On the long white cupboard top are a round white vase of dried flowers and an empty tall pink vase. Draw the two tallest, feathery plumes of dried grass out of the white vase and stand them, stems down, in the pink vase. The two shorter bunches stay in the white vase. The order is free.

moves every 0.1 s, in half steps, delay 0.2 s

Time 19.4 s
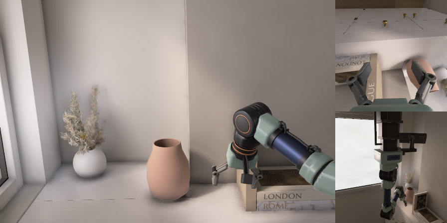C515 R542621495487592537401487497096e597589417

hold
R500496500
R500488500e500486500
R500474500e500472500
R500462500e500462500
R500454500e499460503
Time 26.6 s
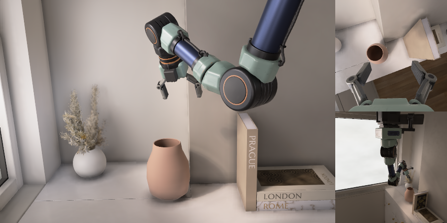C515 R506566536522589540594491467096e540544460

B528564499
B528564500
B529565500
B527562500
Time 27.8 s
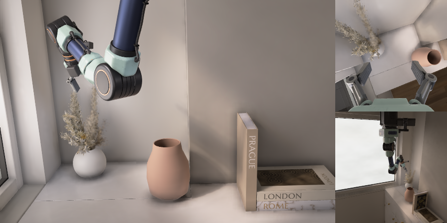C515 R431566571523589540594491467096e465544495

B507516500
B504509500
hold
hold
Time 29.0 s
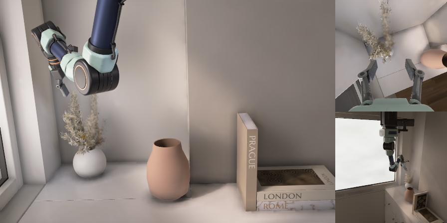C515 R417570581523590538594490467071e450542505

R478542570
R487538559
R493530546
R497526539
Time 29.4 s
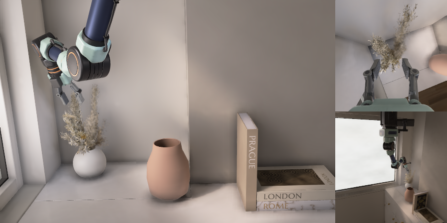C515 R409582598522591535594490468056e444534517

R499522536
R500524534
R503522529501500502486
R508514519
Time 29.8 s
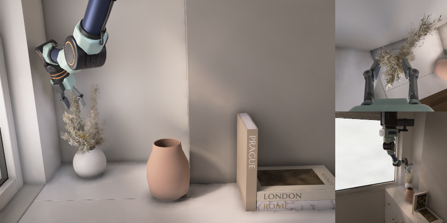C515 R408588607521591536594491468056e441528524

R513506507
R510504499
hold
hold
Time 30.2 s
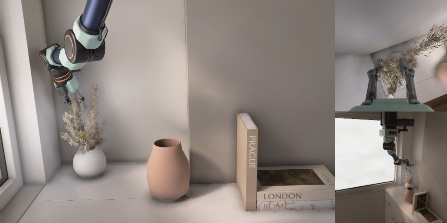C515 R410591611521591536594491468042e440525528

R500500500500500500482
hold
hold
hold
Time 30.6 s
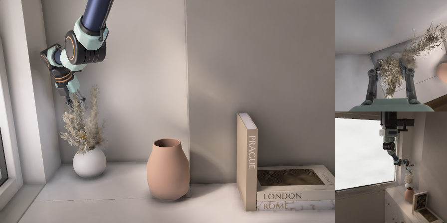C515 R410591611520591536594491468040e441525527

R500498500500500500494
hold
hold
hold
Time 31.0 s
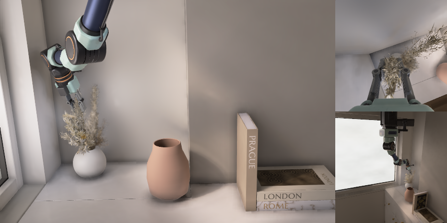C515 R410591611520591536594491468027e441525527

R498488501
R498474501502500499500
R498460501
R499446498
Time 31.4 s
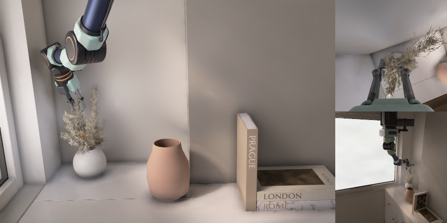C515 R410590611520591536594492468027e441525527

R497434499502500499500
R497424497
R496414495502500499500
R496404493503500501500
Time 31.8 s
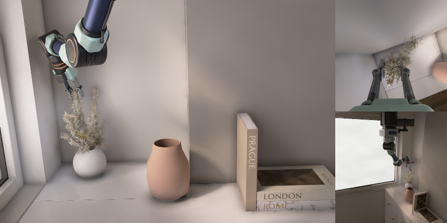C515 R410577610520590538594492468027e441527526

R498400492504496501500
R500394492508492500500
R501394489510490497500
R501394489508490498500
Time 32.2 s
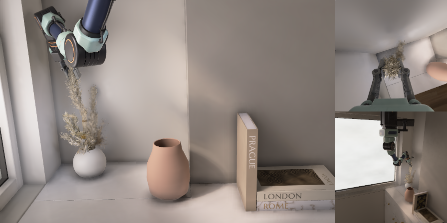C515 R409556609518589541595494470027e441527525

R501400489508490498500
R501416491508492498500
R502442493506494498500
R501462497
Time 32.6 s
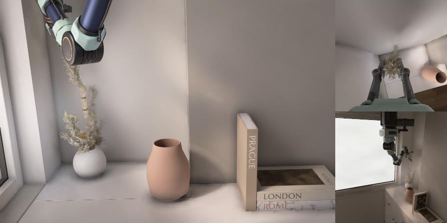C515 R410534606515586548597495478026e439525526

R500482500
R500496500500500500500
R500500500
hold
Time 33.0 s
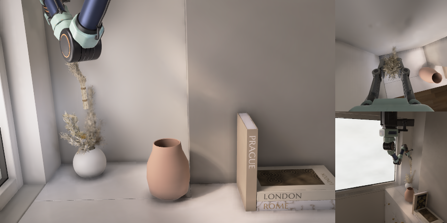C515 R410527605515585550598495479026e437523527

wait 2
B499499500
B495493500
B489484500
B483475500
B478467500
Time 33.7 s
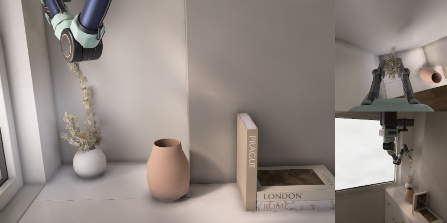C515 R410527605515585550598495479026e438523526

B473460500
B469454500
B466450500
B463446500
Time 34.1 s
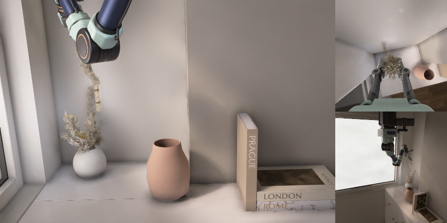C515 R424527595515585550598495479026e452523517

B462444499
B462444499
B462445500
B463447500
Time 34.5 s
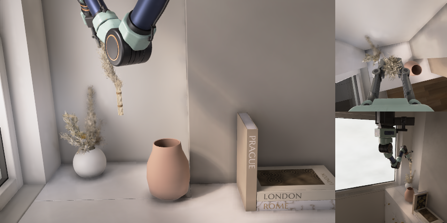C515 R450527577515585550598495479026e474523501

B465449500
B469454500
B472459500
B477467500
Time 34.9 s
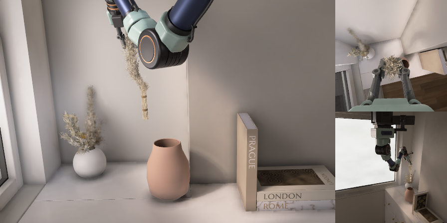C515 R472527561515585550598495479026e497523484

B483474500
B488482500
B494490500
hold
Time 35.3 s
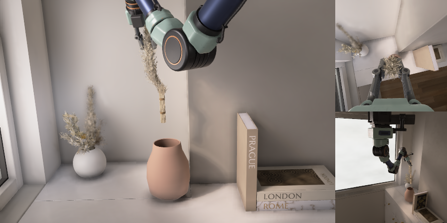C515 R484527552515585550598495479026e512523474

hold
hold
hold
hold
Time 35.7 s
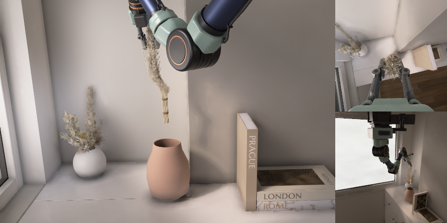C515 R487527550515585550598495479026e514523472

R503512503498500501500
R507526508494500500500
R513550515490500501500
R517570520486500502500
R516586518487500500500
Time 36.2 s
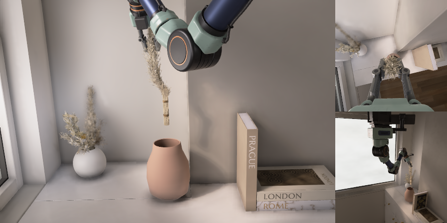C515 R488530551515586548598495479026e515524472

R510592512492498500500
R504596505
R501594502500500500500
R497590499
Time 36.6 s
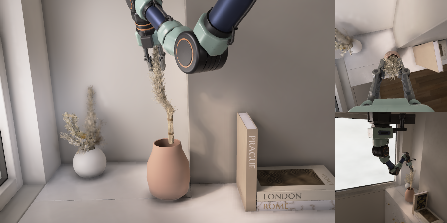C515 R490547555515590540598493480026e519526472

R497586499
R494574500499498498500
R494564500498498494500
R492558500500500492500
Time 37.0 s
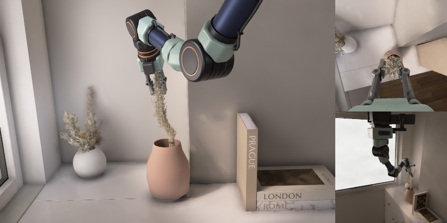C515 R490566555515590540598492480026e522530469

R492556500500500494500
R492552500498500494500
R494548500498500494500
R494540500498500494500
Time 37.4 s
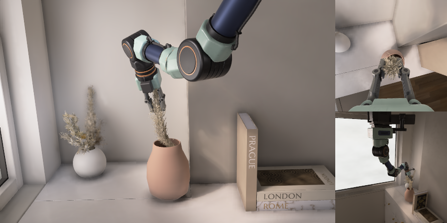C515 R489578555519590539597488480026e520529469

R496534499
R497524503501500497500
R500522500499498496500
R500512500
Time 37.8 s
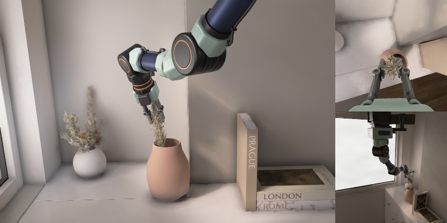C515 R488588555524589538597483480026e517526471

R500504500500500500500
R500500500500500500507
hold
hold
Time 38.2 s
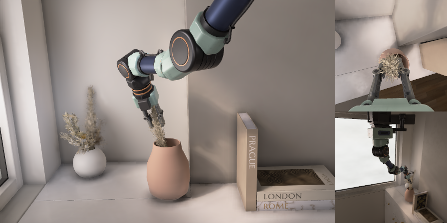C515 R488592555525589538596481481025e516524472

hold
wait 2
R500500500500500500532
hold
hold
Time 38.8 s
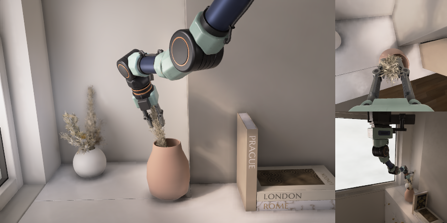C515 R488592555525589538596481481026e516524472

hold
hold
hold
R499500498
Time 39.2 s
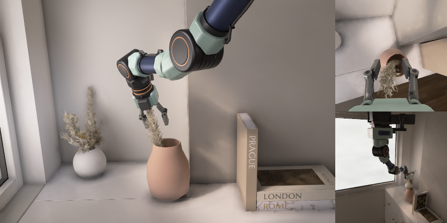C515 R488592555525589538596481481058e516524472

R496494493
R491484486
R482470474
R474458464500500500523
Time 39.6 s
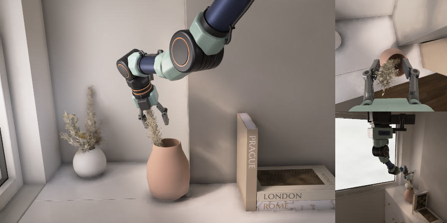C515 R487592555525589538596481481058e516525472

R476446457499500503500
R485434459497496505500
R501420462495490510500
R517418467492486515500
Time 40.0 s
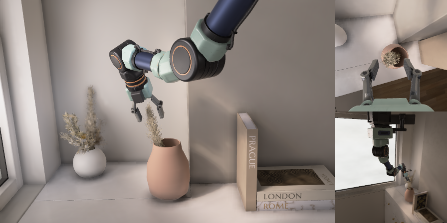C515 R483583548524589538597482481069e517529466

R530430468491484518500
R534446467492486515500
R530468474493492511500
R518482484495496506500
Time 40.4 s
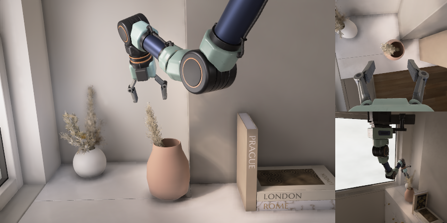C515 R484568541513592536599491490081e523535461

R510492493
hold
hold
hold
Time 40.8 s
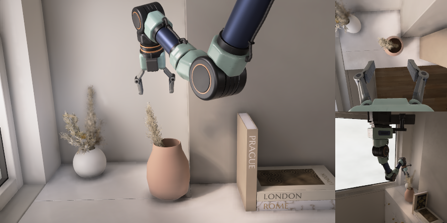C515 R490561536504594533600498496081e527538459

B501501500
B504504500
B510511500
B517519500
B524526500
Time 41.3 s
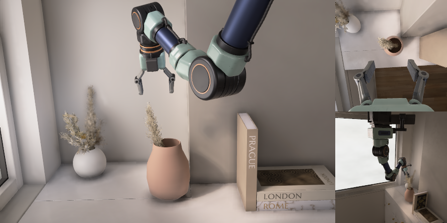C515 R489561536504594533600497496081e526538459

B530532500
B535538500
B540543500
B543546499
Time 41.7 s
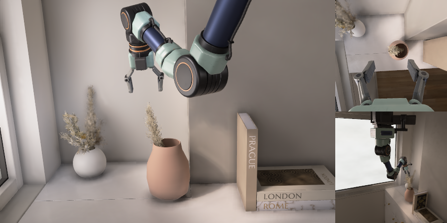C515 R479561546504594533600497496081e516538469

B545548499
B546550500
B545549500
B544547500
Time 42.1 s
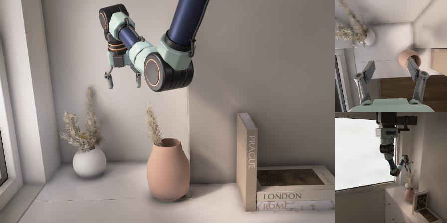C515 R460561565504594533600497496081e497538488

B543546500
B538541500
B533536500
B528530500
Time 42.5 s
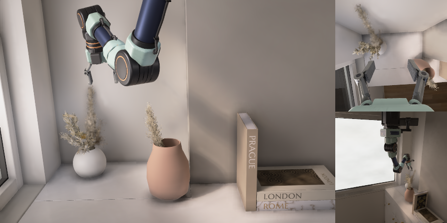C515 R439561586504594533600497496081e476538508

B523524499
B515516499
B508509500
hold
